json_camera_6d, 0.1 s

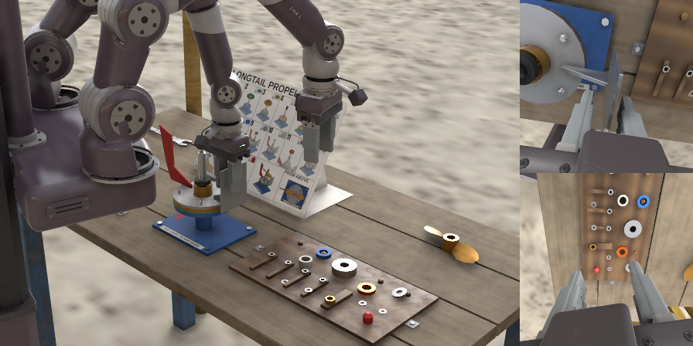R 115 -44 1605, 0 90 43, 53 -37 77, 52. L -70 24 1829, 1 90 43, 71 30 -64, 30. Base. Camera 945, 0 -91 -42
{"right": {"position": [0.115, -0.044, 1.605], "rotation": [-0.851, -0.222, 0.476, 0.525, -0.367, 0.768], "gripper": 0.052}, "left": {"position": [-0.070, 0.024, 1.829], "rotation": [0.707, -0.305, 0.637, 0.707, 0.298, -0.642], "gripper": 0.030}, "base": [0.000, 0.000, 0.000]}

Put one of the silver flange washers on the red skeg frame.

{"right": {"position": [0.114, -0.029, 1.610], "rotation": [-0.842, -0.229, 0.489, 0.540, -0.362, 0.760], "gripper": 0.027}, "left": {"position": [-0.070, 0.012, 1.823], "rotation": [0.707, -0.305, 0.638, 0.707, 0.298, -0.641], "gripper": 0.030}, "base": [0.000, 0.000, 0.000]}
